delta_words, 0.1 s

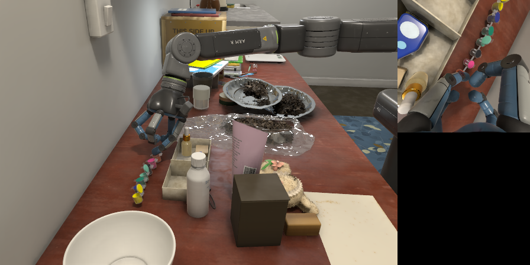R -96 366 619, -24 88 -41, -94 -10 32, 2, tips 0 6 142, 23 0 108, 0 23 108, -23 0 108. Camera 397, 1 45 89, 100 -1 0

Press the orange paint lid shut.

R right 1 down 5 away 1 tipaway 0 open 10t500489507i500500500m500500500r500500500
